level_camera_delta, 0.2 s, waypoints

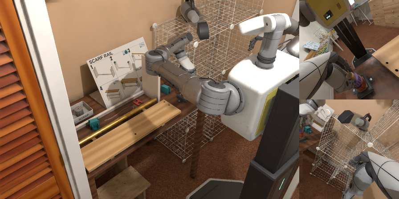R 635 867 1504, 0 100 0, -63 0 77, 104, tips 9 -10 133, 25 112 135, 7 113 135, -11 113 131. L 199 987 1380, 0 100 0, -67 0 74, 21, tips 16 -32 134, 25 -70 135, 7 -69 135, -11 -64 132. Base. Camera 1107, -1 63 78, 100 1 0

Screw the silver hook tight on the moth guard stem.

R500500501500500500500 L501500500500500500485t499494498i499504499m500502499 B500500500
